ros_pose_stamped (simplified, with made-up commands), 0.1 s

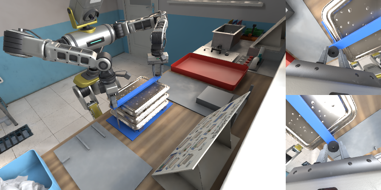R 458 -174 989, 0 -1 -100, 92 -39 0, 33. L 451 159 989, 0 0 -100, -69 -73 0, 31. Base. Camera 962 -453 1448, -58 54 -61, 72 69 -7
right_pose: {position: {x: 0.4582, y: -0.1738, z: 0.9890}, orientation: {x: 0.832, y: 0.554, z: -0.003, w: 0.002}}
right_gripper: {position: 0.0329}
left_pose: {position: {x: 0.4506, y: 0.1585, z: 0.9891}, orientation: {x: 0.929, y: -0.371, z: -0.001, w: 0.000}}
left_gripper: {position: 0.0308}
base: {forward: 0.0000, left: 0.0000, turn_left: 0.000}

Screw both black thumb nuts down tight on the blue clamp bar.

right_pose: {position: {x: 0.4575, y: -0.1732, z: 0.9890}, orientation: {x: 0.833, y: 0.554, z: -0.003, w: 0.002}}
right_gripper: {position: 0.0229}
left_pose: {position: {x: 0.4499, y: 0.1578, z: 0.9891}, orientation: {x: 0.928, y: -0.372, z: 0.000, w: 0.000}}
left_gripper: {position: 0.0213}
base: {forward: -0.0001, left: 0.0000, turn_left: 0.000}
